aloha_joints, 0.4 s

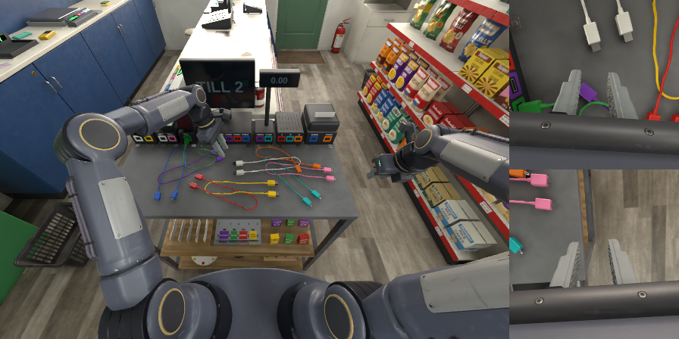R joints -3 1 -26 110 -13 43 -19, 415 -383 1011, 34 0 -94, 1 -100 0, 31. L joints 7 50 23 65 -18 74 -89, 579 121 956, -9 -32 -94, -96 27 0, 29. Torso joints 498. Base. Head 0 52. Camera 48 0 1505, 62 0 -79, 0 -100 0
[0.117, 0.865, 0.400, 1.129, -0.316, 1.296, -1.562, 0.26, -0.057, 0.024, -0.450, 1.922, -0.227, 0.750, -0.330, 0.28, 0.498, 0.000, 0.000, 0.000, -0.002, 0.902]

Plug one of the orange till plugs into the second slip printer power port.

[-0.001, 0.997, 0.480, 1.006, -0.426, 1.512, -1.969, 0.29, -0.057, 0.024, -0.450, 1.922, -0.226, 0.750, -0.331, 0.28, 0.498, 0.000, 0.000, 0.000, -0.003, 0.899]
